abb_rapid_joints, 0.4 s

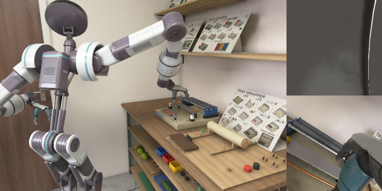R joints 26 115 -47 128 21 -57 128, 457 -672 971, 15 -19 -97, 56 -79 24, 62, tips 21 2 153, 21 114 155, 9 55 92. L joints -25 30 34 130 98 -102 -63, 154 340 844, -36 -28 -89, -25 95 -19, 93, tips 21 -1 153, 30 -115 154, 6 -115 154. Torso joints 497. Base. Camera -1045 -809 1397, 93 27 -24, 28 -96 -2
T_ROB_R: MoveAbsJ [25.6,115.2,-47.1,127.9,21.1,-57.1,127.8], vmax, fine, tool0;
T_ROB_R: g_MoveTo 62.1;
T_ROB_R: Set_thumb [21.1,2.1,153.5];
T_ROB_R: Set_index [21.3,114.5,154.6];
T_ROB_R: Set_middle [8.6,54.6,92.5];
T_ROB_L: MoveAbsJ [-25.4,30.5,33.7,129.8,97.7,-102.4,-62.9], vmax, fine, tool0;
T_ROB_L: g_MoveTo 93.0;
T_ROB_L: Set_thumb [21.5,-1.3,153.1];
T_ROB_L: Set_index [29.8,-114.8,154.5];
T_ROB_L: Set_middle [6.0,-114.6,154.4];
Set_torso [496.9];
Set_base [0.0,0.0,0.0];

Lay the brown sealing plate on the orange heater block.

T_ROB_R: MoveAbsJ [31.8,122.2,-66.7,129.2,1.6,-52.5,143.1], vmax, fine, tool0;
T_ROB_R: g_MoveTo 69.7;
T_ROB_R: Set_thumb [21.2,-3.5,153.4];
T_ROB_R: Set_index [21.4,119.1,154.6];
T_ROB_R: Set_middle [8.5,54.6,92.6];
T_ROB_L: MoveAbsJ [-25.3,30.5,33.8,130.0,97.7,-102.4,-62.8], vmax, fine, tool0;
T_ROB_L: Set_thumb [21.7,-1.6,152.7];
T_ROB_L: Set_index [29.8,-114.6,154.1];
T_ROB_L: Set_middle [5.9,-114.8,154.4];
Set_torso [496.0];
